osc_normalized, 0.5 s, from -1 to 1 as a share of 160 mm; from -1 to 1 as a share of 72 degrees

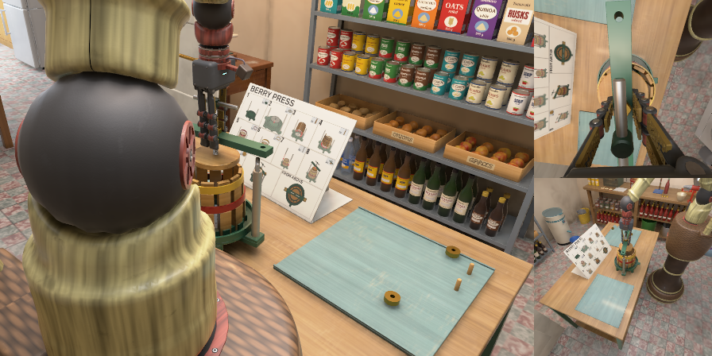R 542 356 273, 0 0 -100, -100 -8 0, 31. Base. Camera -144 -268 678, 72 50 -48, 59 -81 4

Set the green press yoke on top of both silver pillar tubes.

[-0.053, 0.035, -0.031, 0.000, 0.000, 0.000, 0.99, 0.000, 0.000, 0.000]
